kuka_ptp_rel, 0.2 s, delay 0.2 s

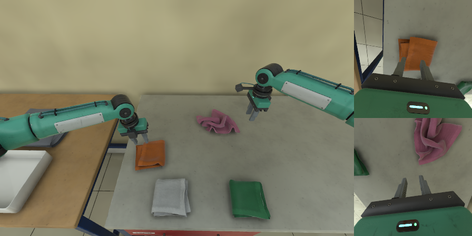R joints 79 50 -84 86 83 -87 -54, 652 -342 967, 0 -1 -100, 100 1 0, 34. L joints 72 43 -87 104 79 -75 63, 557 161 899, 0 -16 -99, 5 -99 16, 40. Torso joints 691. Base. Head 0 46. Camera 137 -1 1483, 69 0 -72, 0 -100 0

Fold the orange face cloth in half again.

R: PTP_REL {A1 -0.02, A2 0.02, A3 0.01, A4 -0.06, A5 0.02, A6 0.03, A7 -0.08}
L: PTP_REL {A1 -2.21, A2 2.76, A3 2.00, A4 -1.16, A5 3.30, A6 4.97, A7 -4.54}
L: GRIP(37.0)
